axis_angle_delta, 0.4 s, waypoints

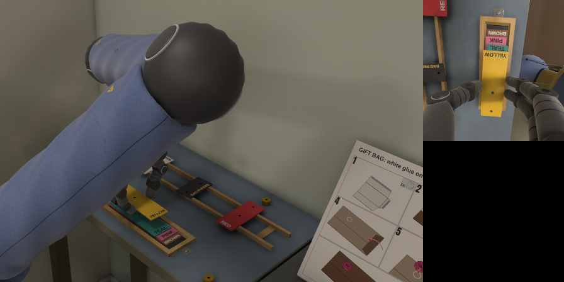R 497 -58 59, 1 0 -100, -97 -26 -1, 45, tips 0 -35 177, 15 33 178, -15 33 179. Base. Camera 90 -1007 775, 46 74 -48, 86 -51 4

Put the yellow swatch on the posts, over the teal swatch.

position: -0.2 0.0 -0.5; rotation: 0.14 0.34 -0.93 0.3; gripper: 4.4; thumb: 0.0 0.1 0.0; index: 0.0 0.0 0.0; middle: 0.0 -0.1 0.0
base: 0.0 0.0 0.0
